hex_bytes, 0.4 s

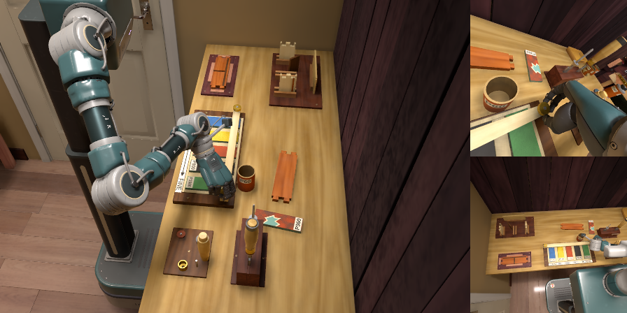R -37 1034 807, 1 100 -1, 60 -1 -80, 13, tips 11 34 123, 25 68 126, 6 56 122, -10 43 55, -22 42 51. Base. Camera 1094, 0 74 68, 100 0 0

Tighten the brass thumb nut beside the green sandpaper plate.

81A809766800800800BDA8037998027FB85A7F68058748078077F98137FB7F380D800800800
